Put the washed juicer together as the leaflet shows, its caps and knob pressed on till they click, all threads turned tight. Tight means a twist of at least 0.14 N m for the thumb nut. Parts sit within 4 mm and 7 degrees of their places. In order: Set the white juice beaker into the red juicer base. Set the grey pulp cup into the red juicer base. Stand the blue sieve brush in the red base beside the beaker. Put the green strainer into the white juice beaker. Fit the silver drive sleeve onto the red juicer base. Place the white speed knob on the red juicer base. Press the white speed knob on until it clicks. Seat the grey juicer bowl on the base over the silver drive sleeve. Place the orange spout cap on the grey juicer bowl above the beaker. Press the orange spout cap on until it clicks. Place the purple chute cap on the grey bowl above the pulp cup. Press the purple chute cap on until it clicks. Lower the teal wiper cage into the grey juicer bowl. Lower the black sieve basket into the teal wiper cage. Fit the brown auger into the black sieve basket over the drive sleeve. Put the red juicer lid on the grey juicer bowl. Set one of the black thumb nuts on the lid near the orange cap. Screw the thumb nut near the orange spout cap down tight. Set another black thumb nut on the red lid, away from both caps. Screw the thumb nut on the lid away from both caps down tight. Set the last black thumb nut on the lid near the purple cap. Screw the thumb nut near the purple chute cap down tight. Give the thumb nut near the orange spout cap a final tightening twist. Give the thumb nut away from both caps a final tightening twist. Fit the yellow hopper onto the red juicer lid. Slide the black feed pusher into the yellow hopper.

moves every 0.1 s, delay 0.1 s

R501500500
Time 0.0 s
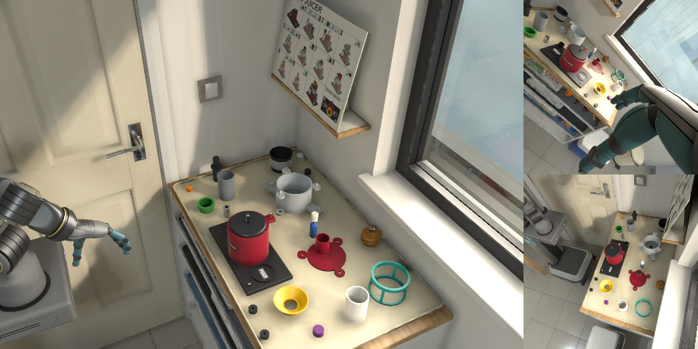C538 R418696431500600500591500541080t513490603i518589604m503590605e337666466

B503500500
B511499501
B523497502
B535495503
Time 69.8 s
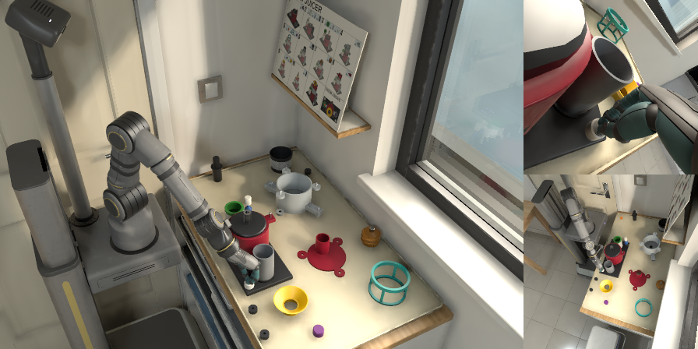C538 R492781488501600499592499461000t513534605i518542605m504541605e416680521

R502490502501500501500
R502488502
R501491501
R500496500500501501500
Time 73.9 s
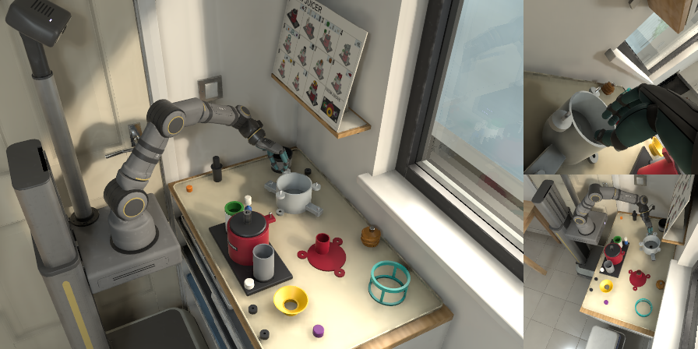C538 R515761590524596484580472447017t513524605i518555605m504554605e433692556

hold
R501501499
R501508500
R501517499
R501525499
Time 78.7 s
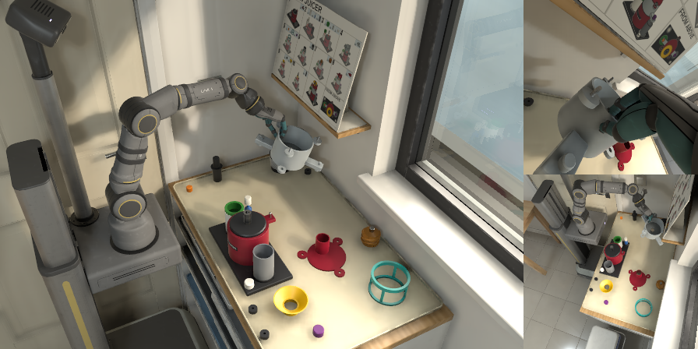C538 R512728589512599504597489480000t512536603i518545605m504546606e419681540

hold
hold
R497490498501492500500
R494483497501483501500
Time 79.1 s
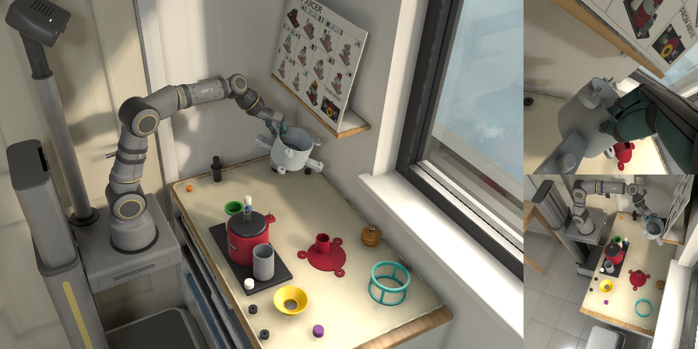C538 R512728589512599504597489480000t512536603i518545605m504546606e419681540

R490479496501477502500
R488481497501476501500
R487484498501475500500
R486487498501475499500
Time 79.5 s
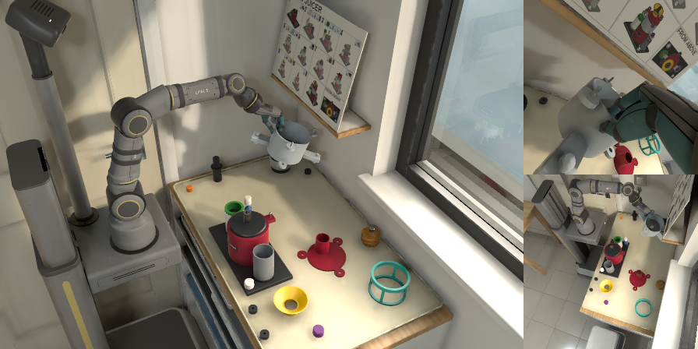C538 R509722588509599508600491503000t512536603i518545605m504546606e414679537

R485489498500475498500m501481487
R484491498500476498500
R482493498500476497500
R481495498501476496500
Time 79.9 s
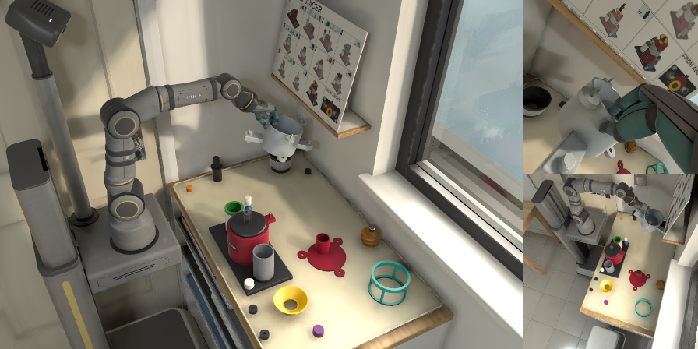C538 R503718588508599511594489533000t512536603i518545605m504545606e407678534

R480496498502475495500
R480497499502475495500
R480498499502476495500
R479498500503476495500
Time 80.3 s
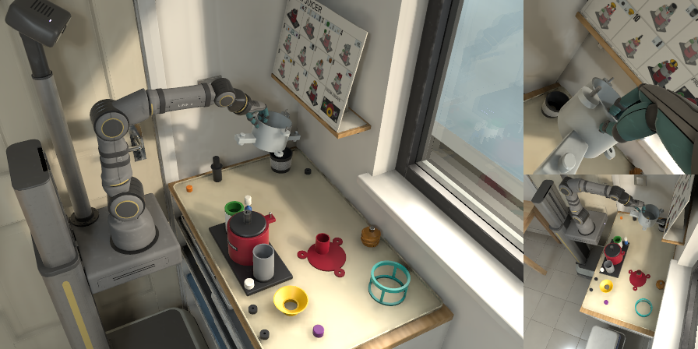C538 R496717588509599515579484560000t512536603i518545605m504545606e401677531

R478499500504476495500
R478499500504476495500
R479500500505476495500
R479501500505476495500
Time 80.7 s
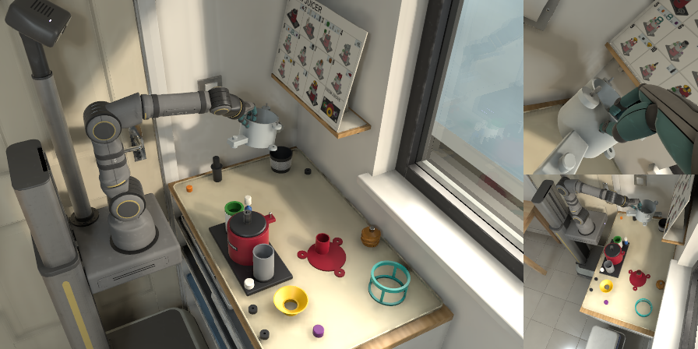C538 R489717588510597520560478577000t512536603i518545605m504545606e398678529

R479502500506477495500
R479503500507477495500
R480505500507477496500t508537474m501480486
R482509500507477496500
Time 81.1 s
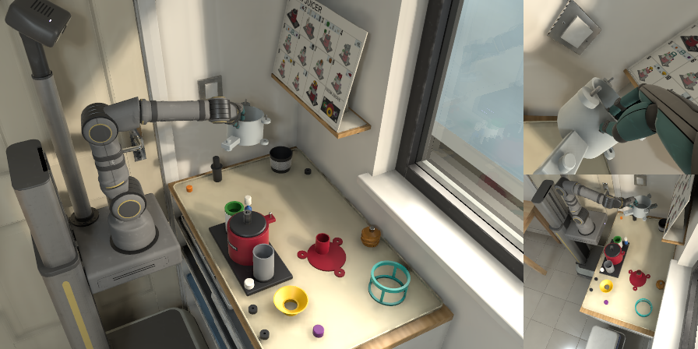C538 R480718588508595531530468590000t512536603i518545605m504545606e397678527

R486515500505481497500
R491520500504486499500
R495516500502492500500
hold
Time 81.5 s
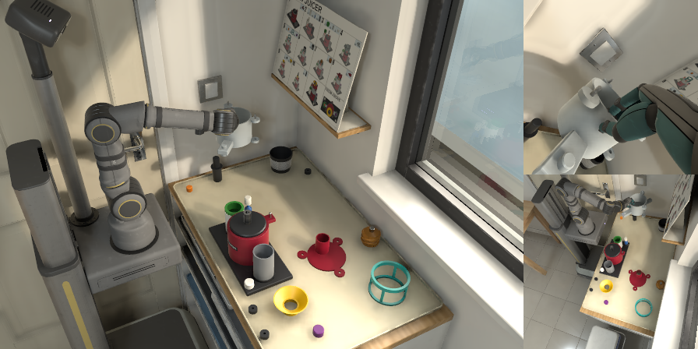C538 R474723589504592538507462592000t513536603i518545605m504545606e399677527

R500502500
R500499500501500500500
hold
hold
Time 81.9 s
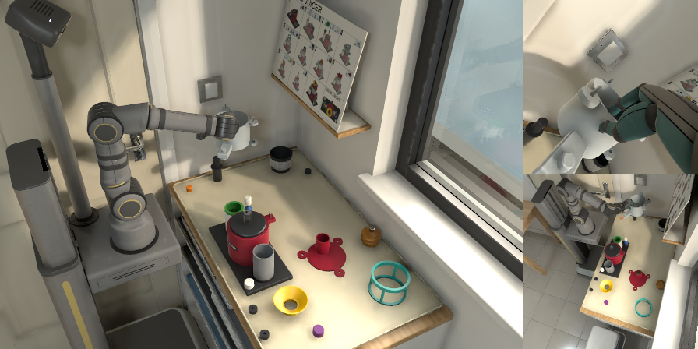C538 R474725589502592539504461592000t513536603i518545605m504545606e401677528

R501499499
hold
B500497500
B500490500
B499479499
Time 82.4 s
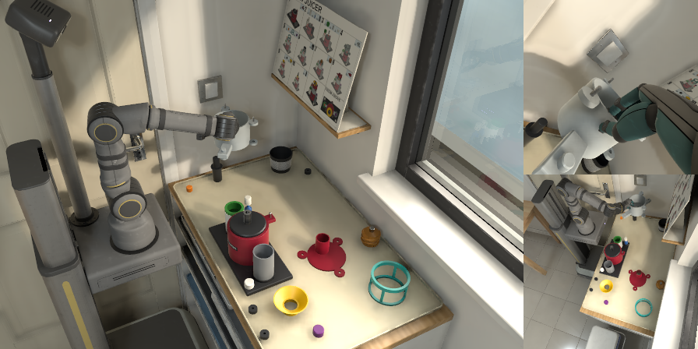C538 R474725589502592539504461592000t513536603i518545605m504545606e401677527

B499468499
B498457499
B498448499
Rt507536475 B498441498
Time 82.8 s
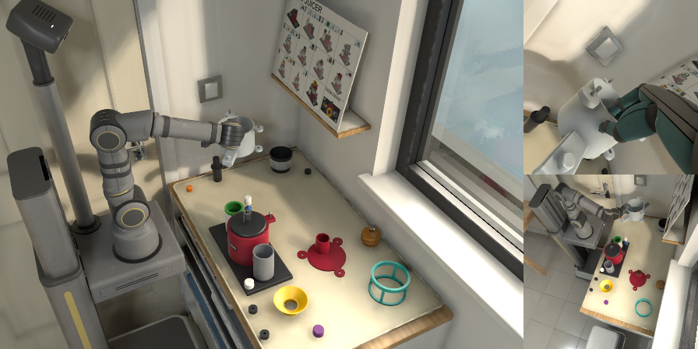C538 R478725580502592539504461592000t513536603i518545605m504545606e406677516

B498437498
B498433498
B498431499
B498432499
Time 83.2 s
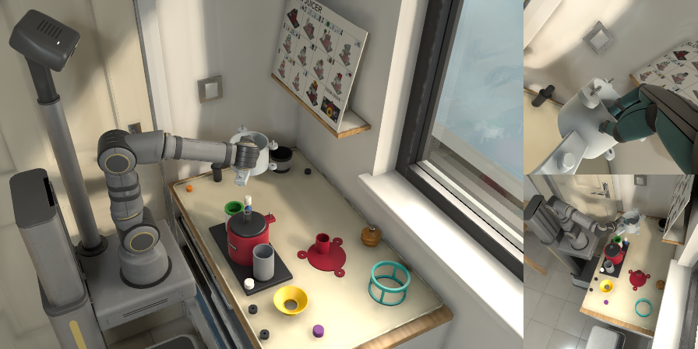C538 R490725553502592539505461592000t513536603i518544605m504545606e417677492

B497435498
B497439498
B498445499
B499453499
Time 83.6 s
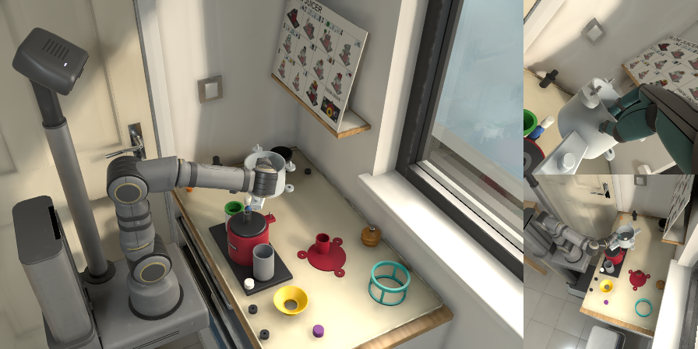C538 R502725527503592539505461592000t513536603i518545605m504545606e428677467

Rm501480485 B499463499
B499473499
B499484500
hold
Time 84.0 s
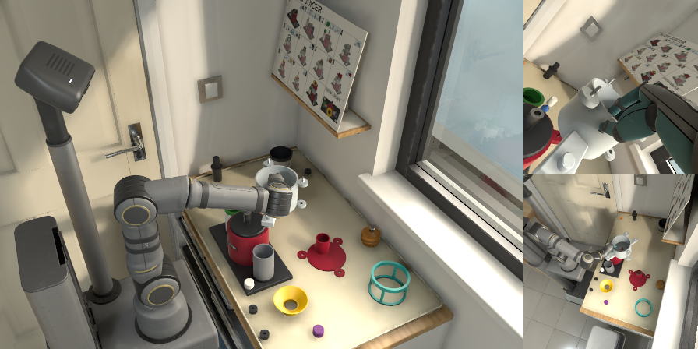C538 R509725511503592539505461592000t513536603i518544605m504545605e435677452

hold
hold
hold
hold
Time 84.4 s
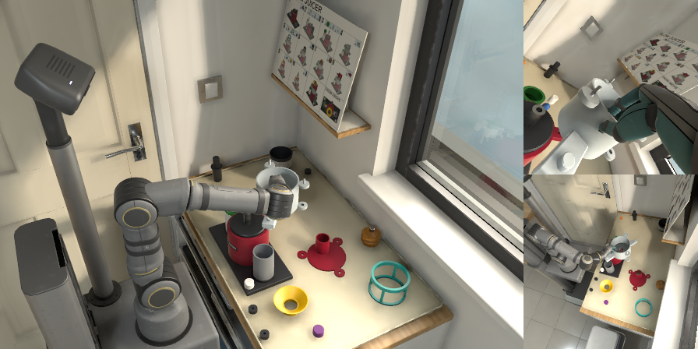C538 R510725511503592539505461592000t513536603i518544605m504545605e436677450

R496498499501493500500
R492498499501486500500
R487500499501480500500
R484503498501478500500
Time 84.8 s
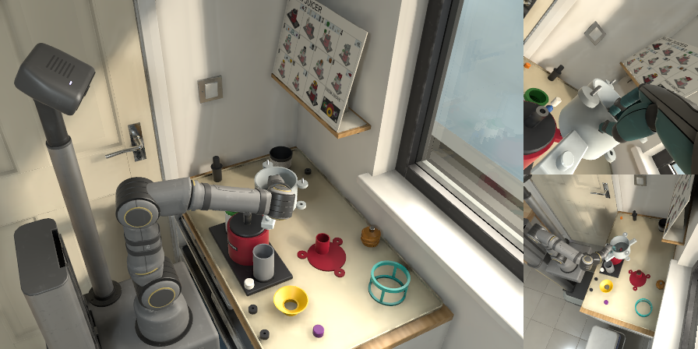C538 R509725510501592540501460592000t513536603i518545605m504545605e437677451

R482506498501476500500
R483509498501476500500
R486510498501475500500
R489510499501476500500
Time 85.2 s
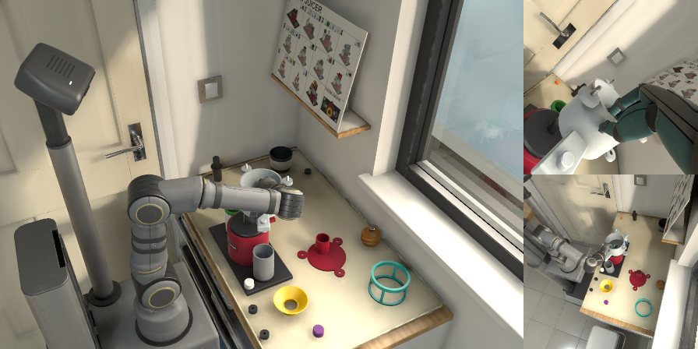C538 R502727510489592538473460588000t513536603i518545605m504545605e443678453

R494509500501479501500
R497510500501483501500
R499507500501490501500
hold
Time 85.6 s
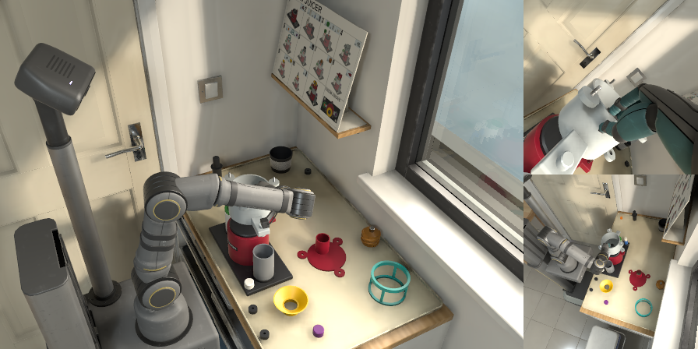C538 R498731510479591535451460577000t513536603i518545605m504545605e451679457

hold
hold
hold
R501499499500499500500
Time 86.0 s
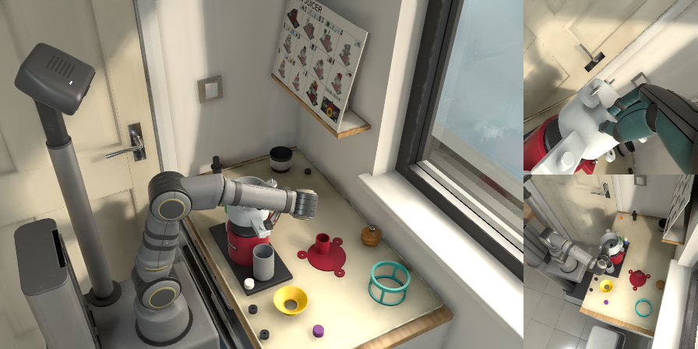C538 R498732510477591534448459575000t513536603i518545605m504545605e452679458

R501500500500498500500
R501501500500497501500
R500501500500497501500
R500500500500497501500
